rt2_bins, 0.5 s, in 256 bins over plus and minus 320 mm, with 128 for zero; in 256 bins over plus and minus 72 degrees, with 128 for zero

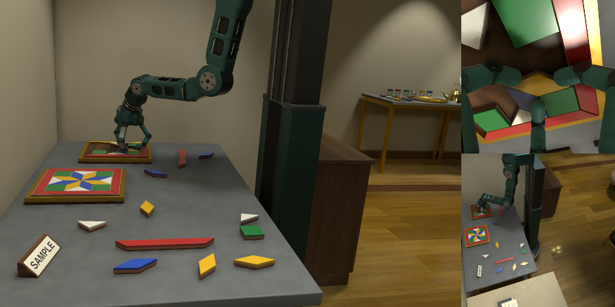R 354 -267 21, 0 -1 -100, -57 82 0, 42, tips 0 -29 136, 25 14 136, -25 15 136. Base. Camera 420 1167 419, -28 -92 -27, -96 27 7

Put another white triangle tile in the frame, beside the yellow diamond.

0 129 130 134 128 128 129 192 128 129 128 127 127 128 129 128 128 128 128 128
